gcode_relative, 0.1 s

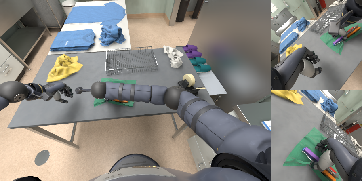R 519 120 857, 0 0 -100, 100 -8 0, 50, tips 15 14 124, 21 79 125, 4 79 125, -13 80 122, -27 82 109. L 470 311 931, -3 -9 -100, -94 34 0, 20, tips 15 -29 124, 21 -64 126, 4 -64 125, -12 -65 121, -28 -67 109. Base. Head -6 54. Camera 123 -7 1437, 58 -6 -81, -10 -99 0

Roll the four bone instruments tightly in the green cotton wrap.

T1 G91 G1 X-3.0 Y0.0 Z5.0 A0.0 B0.0 C0.0 S48.6
T2 G91 G1 X0.2 Y-2.9 Z-0.6 A0.0 B0.0 C0.0 S19.8
